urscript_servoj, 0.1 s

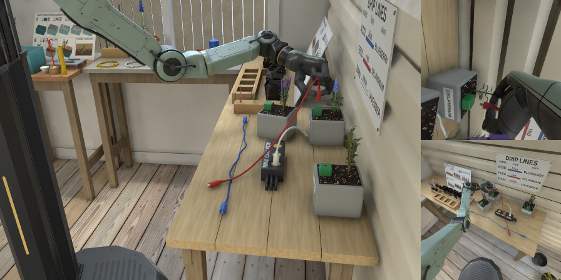R joints -15 40 59 -62 -70 3, 820 -21 962, 1 -85 -52, 100 -2 6, 1, tips 22 41 128, 24 69 131, 8 54 76, -14 51 67. Torso joints 640. Base. Camera 384 -1158 1385, 7 90 -43, 99 -10 -5
servoj([-0.2662, 0.7047, 1.0375, -1.0808, -1.2263, 0.0540])
rq_move(252)
set_thumb([0.022, 0.041, 0.128])
set_index([0.024, 0.069, 0.131])
set_middle([0.008, 0.054, 0.076])
set_ring([-0.014, 0.051, 0.067])
set_torso([0.640])
set_base([0.000, 0.000, 0.0000])

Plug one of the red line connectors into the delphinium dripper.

servoj([-0.2721, 0.7067, 1.0018, -1.1163, -1.2167, 0.0780])
rq_move(255)
set_thumb([0.024, 0.053, 0.122])
set_index([0.027, 0.057, 0.124])
set_ring([-0.014, 0.051, 0.068])
set_base([0.000, 0.000, 0.0005])
